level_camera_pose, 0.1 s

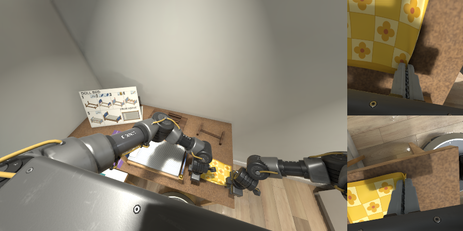R 327 793 115, 0 100 0, -30 0 -95, 2. L 128 794 179, 0 100 0, -30 0 -95, 2. Base. Camera 817, 0 77 64, 100 0 0
R582698279500600500470500405002 L532698295500600500470500405002 B500500500

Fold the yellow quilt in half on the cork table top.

R581700277500600500470500405003 L531700293500600500470500405003
